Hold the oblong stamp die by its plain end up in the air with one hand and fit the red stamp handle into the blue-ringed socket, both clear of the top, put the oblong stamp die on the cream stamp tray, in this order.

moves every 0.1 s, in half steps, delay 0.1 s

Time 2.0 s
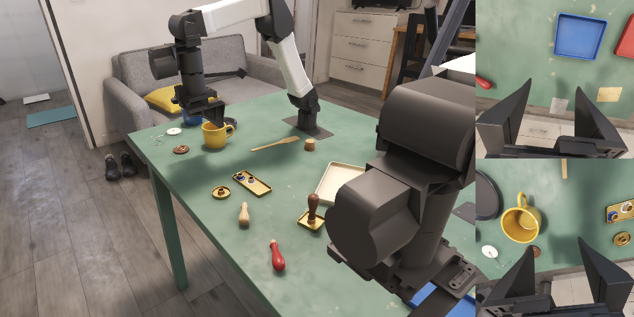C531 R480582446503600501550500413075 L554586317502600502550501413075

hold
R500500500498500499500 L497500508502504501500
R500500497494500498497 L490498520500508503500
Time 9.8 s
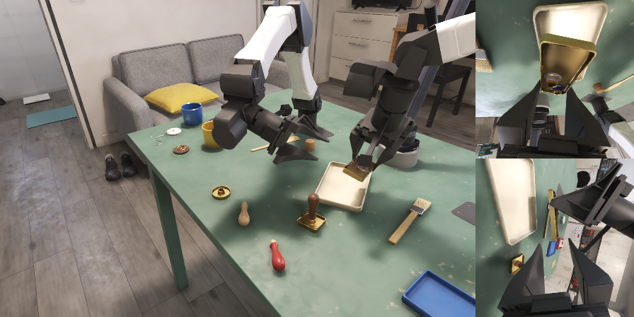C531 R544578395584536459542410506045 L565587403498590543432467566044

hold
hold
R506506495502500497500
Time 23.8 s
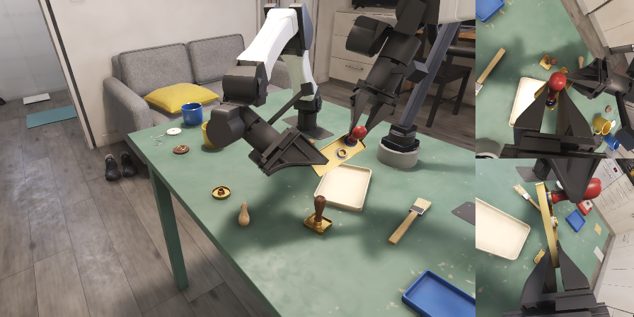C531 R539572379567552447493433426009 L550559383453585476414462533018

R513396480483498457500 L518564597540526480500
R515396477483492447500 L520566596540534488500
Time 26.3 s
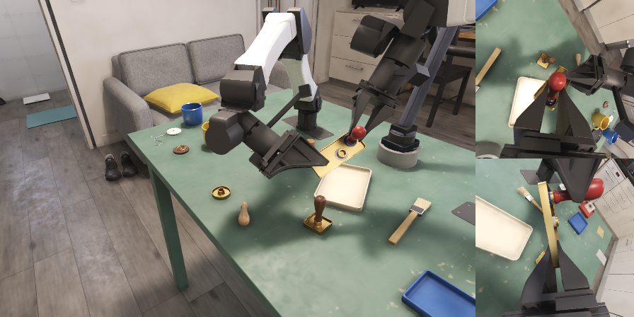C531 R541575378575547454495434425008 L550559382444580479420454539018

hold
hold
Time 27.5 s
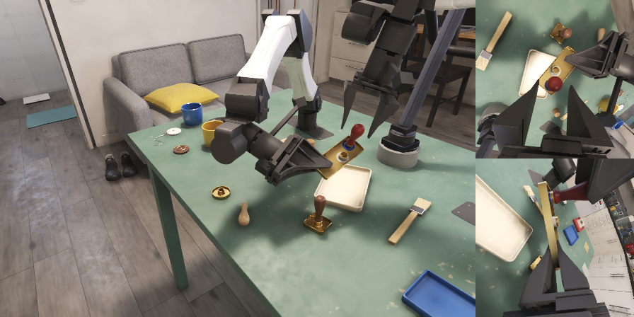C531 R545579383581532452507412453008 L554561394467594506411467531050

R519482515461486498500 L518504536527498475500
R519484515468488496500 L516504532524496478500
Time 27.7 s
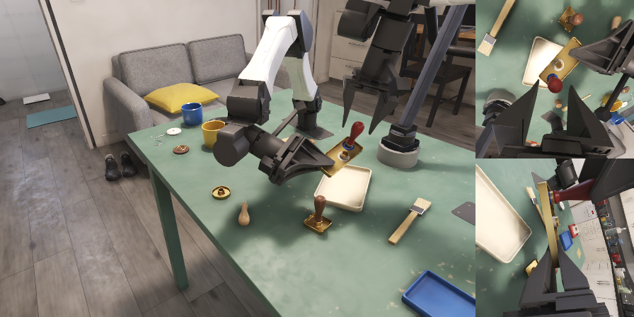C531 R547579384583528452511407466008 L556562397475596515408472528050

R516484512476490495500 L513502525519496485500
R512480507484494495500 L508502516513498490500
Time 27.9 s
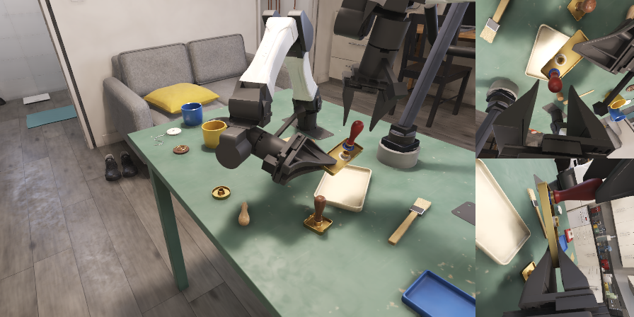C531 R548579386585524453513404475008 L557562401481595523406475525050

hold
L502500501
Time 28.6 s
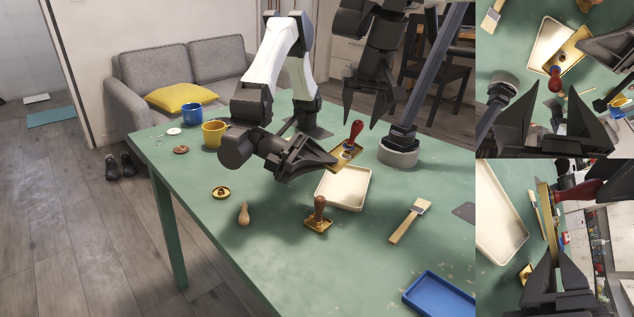C531 R548579386585523453513404477008 L557563401482595524406476524050

L497516500
L499512502
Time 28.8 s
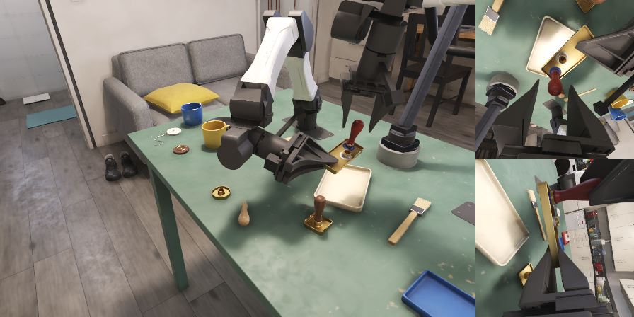C531 R548579386585523453513404477008 L557565401482595524406476524050

hold
hold
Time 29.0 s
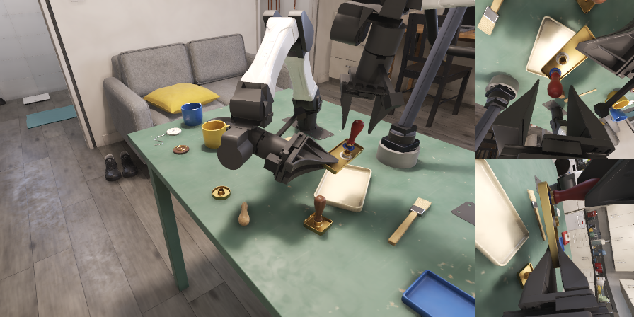C531 R548579386585523453513404477008 L557565401482595524406476524050

L500502500500500500460
L500502500500500500460
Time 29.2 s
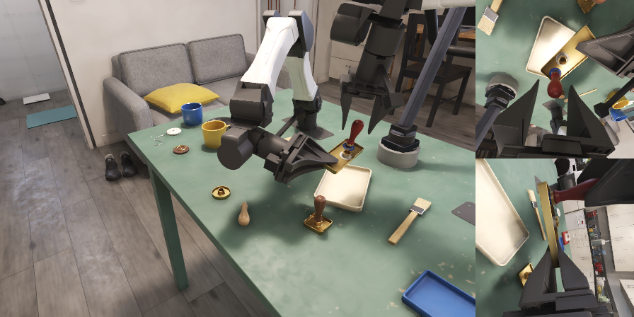C531 R548579386585523453513404477008 L557565402482595524406476524046

L498502499500500500460
L498502499500500500477
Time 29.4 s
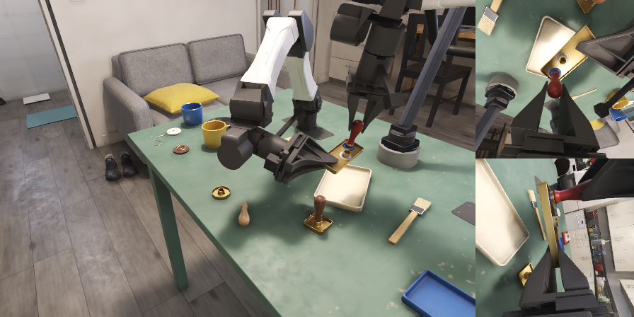C531 R548579386585523453513404477008 L557565401482595524406476524021

hold
hold
R506482502498500493537 L500502500
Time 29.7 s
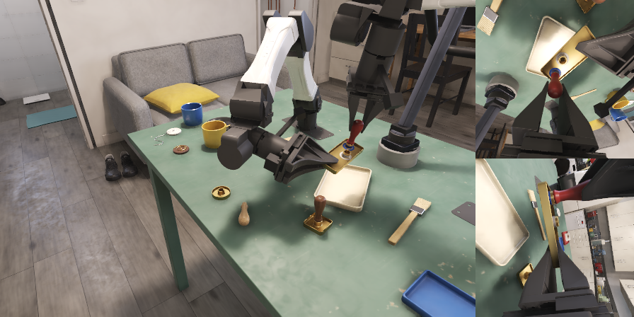C531 R548579386585523453513404477013 L557565402482595524406476524021

R505484504
R502486504
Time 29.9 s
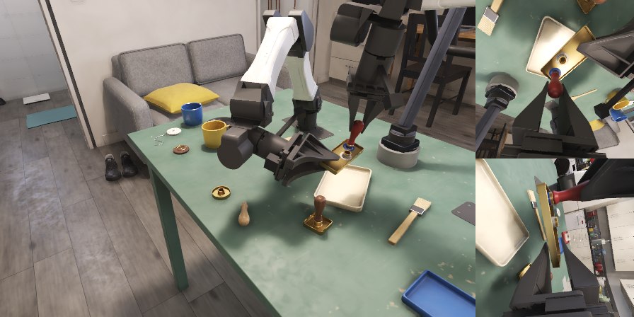C531 R548579386585523453512404476045 L557565401482595524406476524021

R495488506496498495500 L497500500500500500500
R480486513495498496500
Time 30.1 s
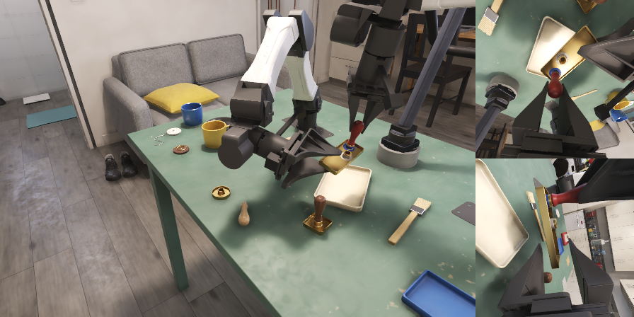C531 R548578387586522453512403477045 L557566401482596524406477524021

R460486520496500499500 L499498502
R442486526494506501500
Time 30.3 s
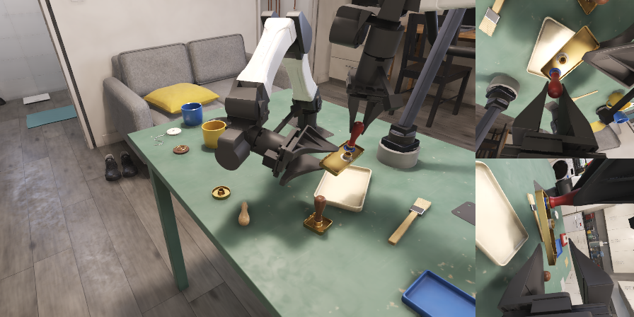C531 R545577389586521453512403478045 L557566402483596523406477525021

R428488528494510501500 L496496502502498501500
R416492527497518500500 L500506510498494499500
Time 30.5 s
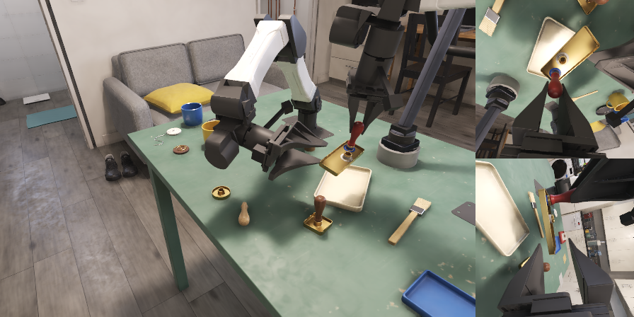C531 R535575392584520449511403480045 L557566402483596523405478524021

R411498525499522502500 L501518518494490495500
R427500520500520500500 L507534533487484490500
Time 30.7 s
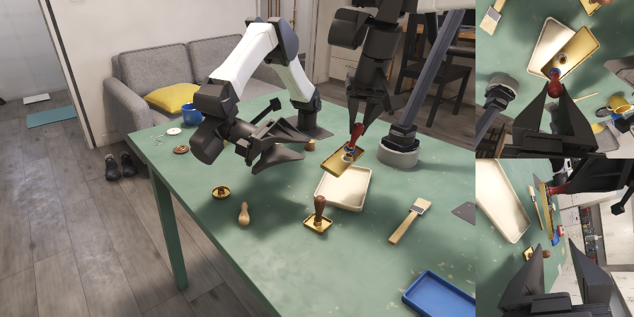C531 R529575394580521444510403479045 L558569403485597521404481522021

R447500513500514500500 L509546545483480487500
R470502507 L511552549481476485500
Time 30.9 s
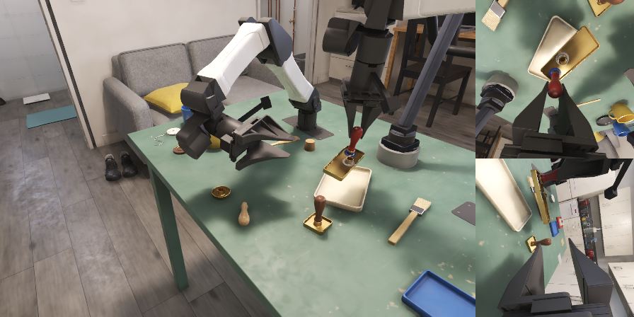C531 R523575395577521439509403479045 L559575409491599512402490514021

L510550546481476488500
L509536535485482491500
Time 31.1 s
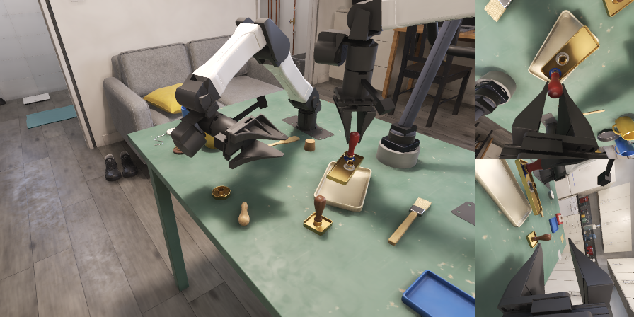C531 R522575396576521439509403479045 L560579412495600507401494508021

L506524522489488494500
R500502500 L501510511494494498500
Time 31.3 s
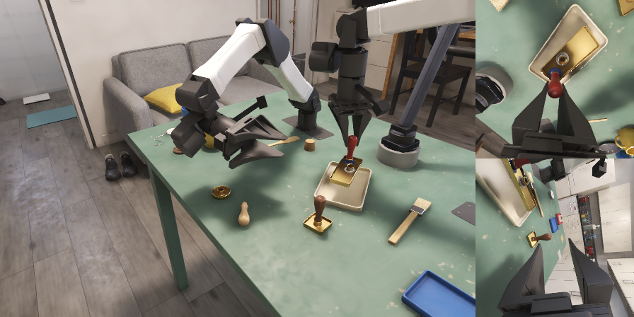C531 R522575396576521439509403479045 L561583415498600504400498504021

hold
L497496498496498502500
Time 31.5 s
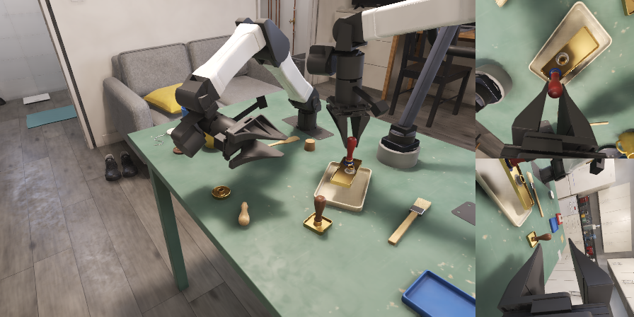C531 R522575396576521439509403479045 L561583416498600503400498503021

hold
hold
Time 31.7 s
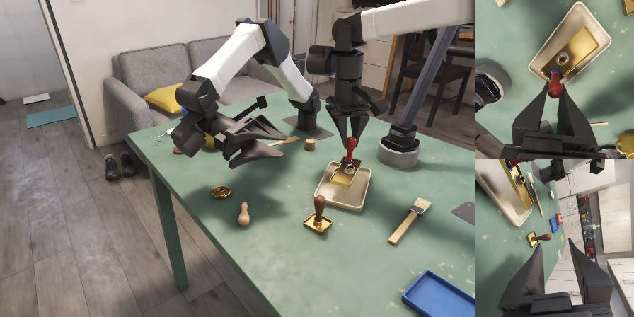C531 R522575396576521439509403479045 L561583416498600502400498503021

L500496497499500502500
L500498497
L501504498498500503500
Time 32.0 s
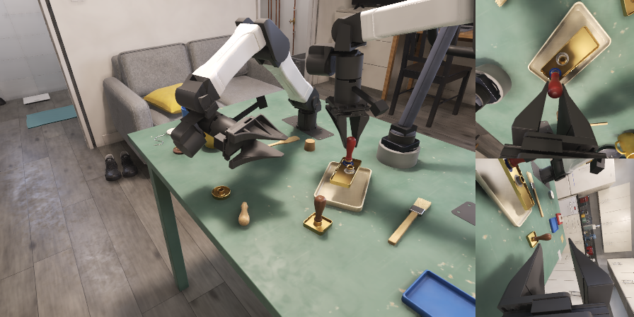C531 R522575396576521439509403479045 L561583416498600503400498503021

L503514500496500505500
L504526501495500506500
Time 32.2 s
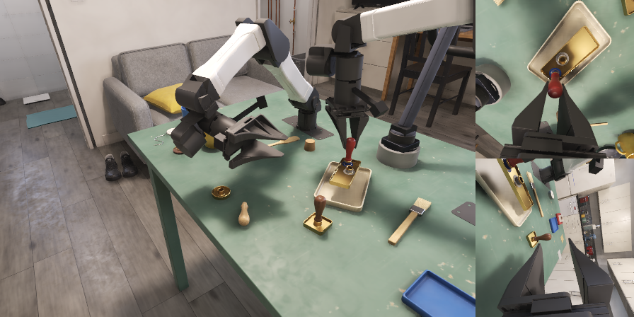C531 R522575396576521439509403479045 L561585416497600502400497503021

L504530501495500509500
L503528500
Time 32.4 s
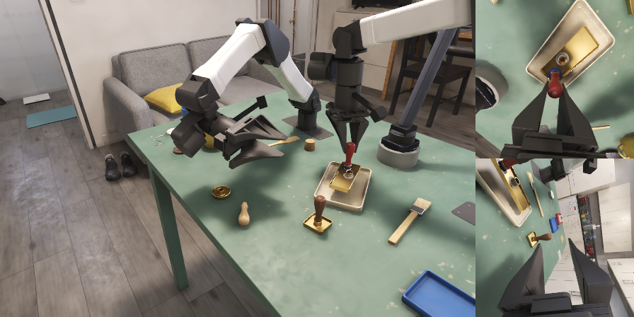C531 R522575396576521439509403479045 L562589417495600501400495503021

L500522497
L498518496
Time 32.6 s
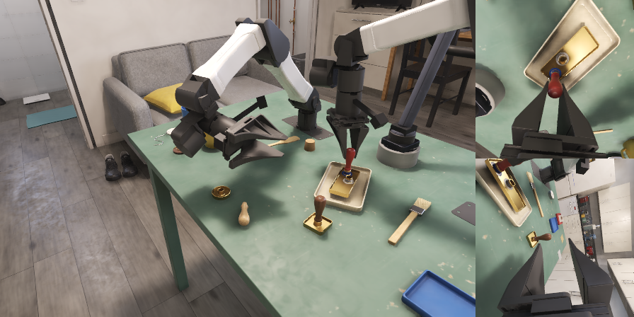C531 R522575396576521439509403479045 L562593417494600501400494503021

L500514497
L498510496
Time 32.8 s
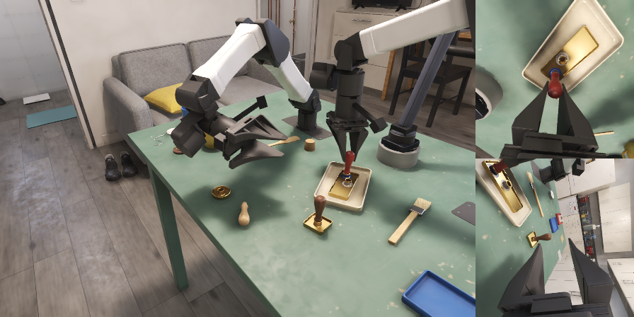C531 R522575396576521439509403479045 L562593417493600501400493503021

L499510494
L501510496
hold
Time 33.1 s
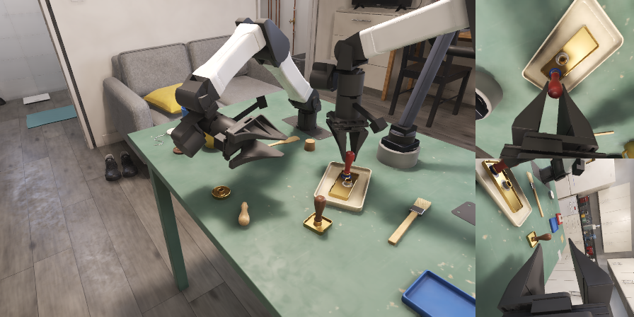C531 R522575396576521439509403479045 L562593417493600502400493503021

hold
L501510496496500502539
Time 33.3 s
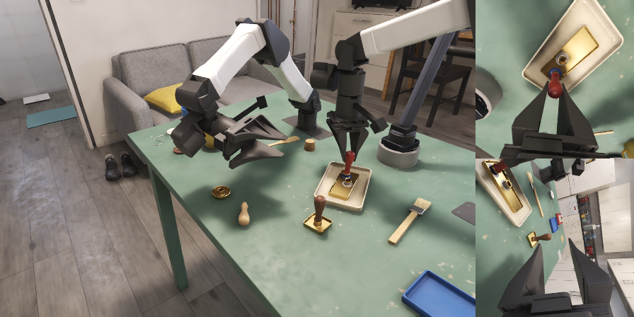C531 R522575396576521439509403479045 L562593417493600502400493503021

L499508494
L499506494
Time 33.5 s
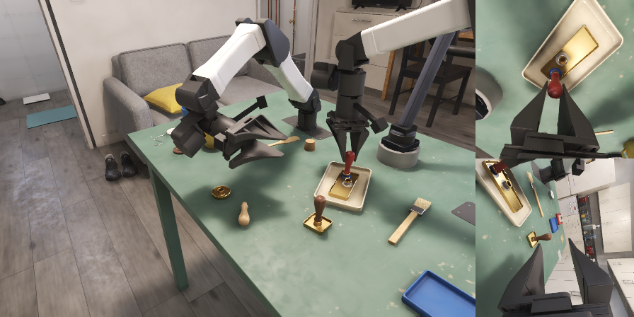C531 R522575396576521439509403479045 L562593417492600501400492503057

L501502498
L500490497
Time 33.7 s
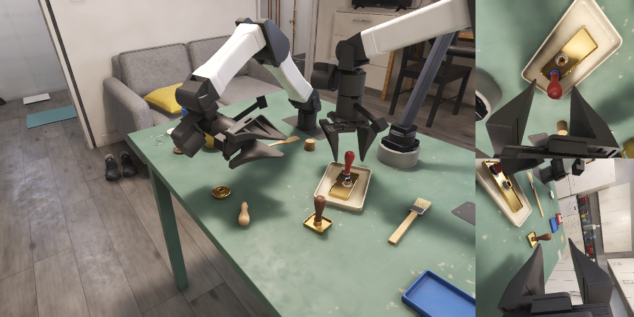C531 R522575396576521439509403479045 L562593417492600501400492503060

L498478499
L498460496
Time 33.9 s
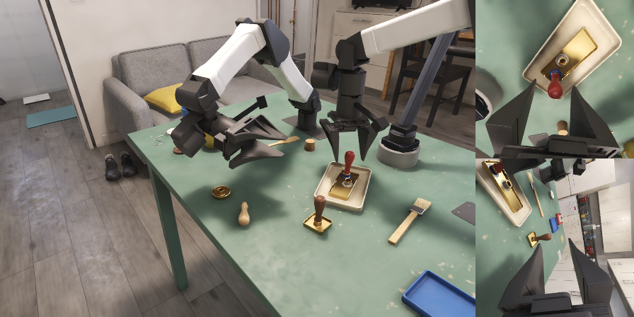C531 R522575396576521439509403479045 L562590416493600500400493503060

L502446494500500500506
L509436479
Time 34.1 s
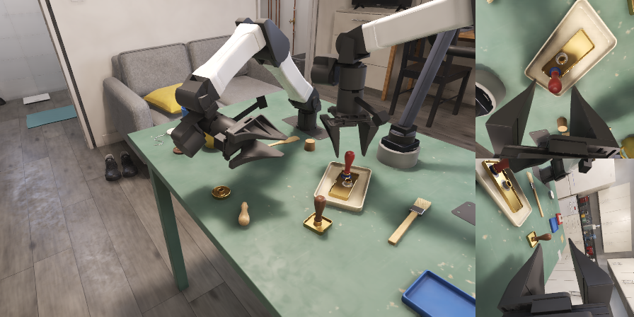C531 R522575396576521439509403479045 L562585415494600500400494503066

L514432463500500503508
L519434446
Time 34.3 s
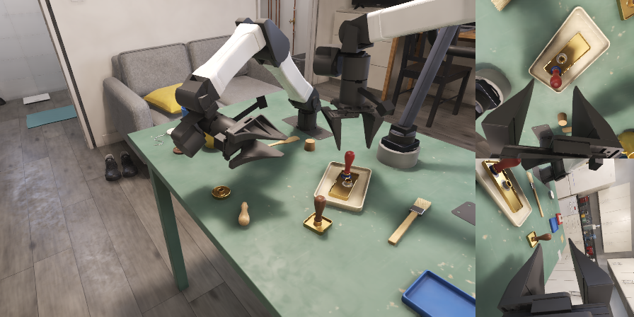C531 R522575396576521439509403479045 L564579411493600500400493503074

L521442440
L516458449
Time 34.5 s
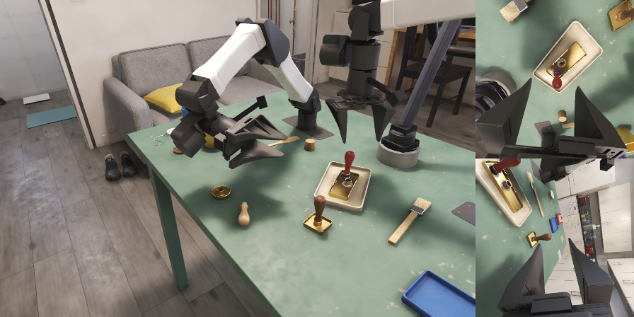C531 R522575396576521439509403479045 L566574407492600500400492503074

L511476466
L506490482
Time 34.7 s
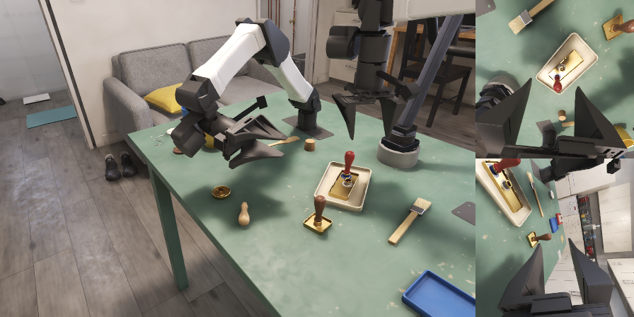C531 R522575396576521439509403479045 L567572403492600500400492503074

hold
hold
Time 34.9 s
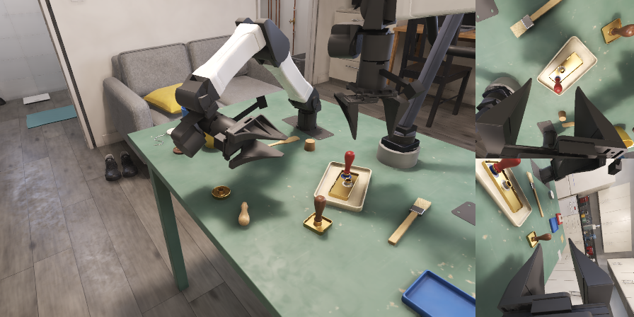C531 R522575396576521439509403479045 L567571403492600500400492503074

hold
hold
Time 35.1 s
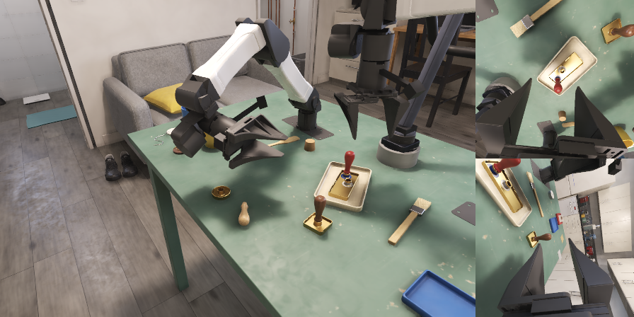C531 R522575396576521439509403479045 L567571403492600500400492503074

hold
hold
